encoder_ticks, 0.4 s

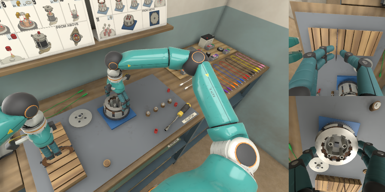R joints 140 53 -102 82 -65 81 40, 578 -104 112, 1 0 -100, -97 -23 -1, 103, tips 0 -61 145, 12 58 146, -12 59 147. L joints 129 77 -81 108 -71 93 61, 486 205 135, -1 1 -100, 100 1 -1, 13, tips 0 16 146, 12 -15 147, -12 -14 146. Torso joints 345. Base. Camera 130 133 692, 50 -47 -73, -60 -79 9
3644,2647,892,2984,1312,2970,2507,103,0,-61,145,12,58,146,-12,59,147,3516,2921,1132,3281,1237,3108,2743,13,0,16,146,12,-15,147,-12,-14,146,345,0,0,2048

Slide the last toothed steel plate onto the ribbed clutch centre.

3644,2647,892,2984,1312,2971,2507,88,0,-57,146,12,56,147,-12,56,147,3506,2922,1130,3291,1228,3097,2747,13,0,15,146,12,-15,147,-12,-15,146,345,0,0,2048
